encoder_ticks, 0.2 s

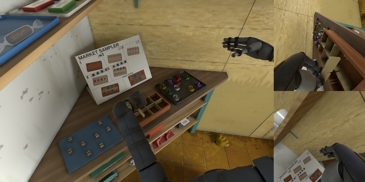R joints 70 27 -58 138 14 -90 145, 490 18 368, 52 84 -19, 85 -53 0, 96, tips 15 -12 123, 21 106 124, 4 106 125, -13 107 122, -28 104 102. L joints 25 53 -5 84 93 -69 -97, 595 411 89, 62 2 -79, -14 99 -8, 0, tips 14 -39 124, 23 -52 125, 6 -53 125, -10 -43 56, -22 -42 51. Torso joints 658. Camera 125 591 693, 65 -26 -71, -41 -91 -3
2845,2356,1383,3613,2206,1019,3702,96,15,-12,123,21,106,124,4,106,125,-13,107,122,-28,104,102,2329,2650,1989,3002,3101,1268,939,0,14,-39,124,23,-52,125,6,-53,125,-10,-43,56,-22,-42,51,658

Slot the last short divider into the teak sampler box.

2845,2356,1383,3613,2206,1019,3702,96,15,-12,123,21,106,124,4,106,125,-13,107,122,-28,104,102,2303,2650,1999,3025,3085,1301,948,0,15,-49,121,23,-47,123,5,-47,122,-10,-43,56,-21,-42,51,658
